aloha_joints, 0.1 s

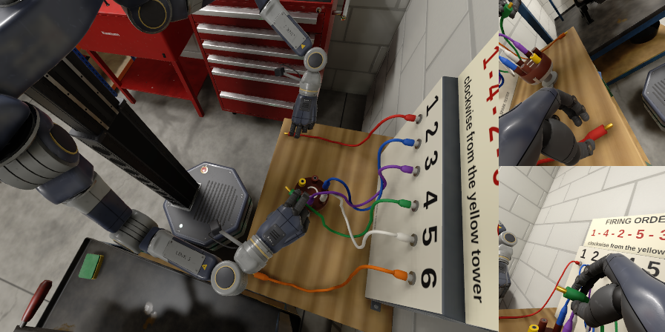R joints 42 21 -36 80 -78 66 112, 536 -91 1014, 27 80 -54, 47 38 80, 10, tips 15 34 124, 25 58 125, 8 60 125, -10 43 56, -22 41 51. L joints 49 78 -120 68 -46 53 92, 469 216 848, -9 -1 -100, -9 100 0, 27, tips 15 -26 124, 24 -68 125, 7 -68 125, -10 -40 66, -21 -39 59. Torso joints 644. Base. Camera 546 -274 1586, -24 37 -90, 95 30 -13
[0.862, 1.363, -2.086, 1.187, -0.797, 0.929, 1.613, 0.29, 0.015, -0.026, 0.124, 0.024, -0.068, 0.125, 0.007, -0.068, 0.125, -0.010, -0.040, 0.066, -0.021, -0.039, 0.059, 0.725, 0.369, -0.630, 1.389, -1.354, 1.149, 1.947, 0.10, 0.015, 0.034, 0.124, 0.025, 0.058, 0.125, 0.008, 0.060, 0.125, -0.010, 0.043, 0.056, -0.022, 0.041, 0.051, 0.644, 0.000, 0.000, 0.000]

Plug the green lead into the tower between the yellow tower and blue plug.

[0.862, 1.363, -2.087, 1.188, -0.797, 0.929, 1.613, 0.29, 0.015, -0.025, 0.125, 0.024, -0.068, 0.125, 0.006, -0.069, 0.125, -0.010, -0.040, 0.066, -0.021, -0.039, 0.060, 0.678, 0.287, -0.603, 1.425, -1.283, 1.026, 1.855, 0.00, 0.020, 0.070, 0.106, 0.020, 0.038, 0.117, 0.005, 0.042, 0.116, -0.011, 0.043, 0.056, -0.022, 0.041, 0.051, 0.644, 0.000, 0.000, 0.000]
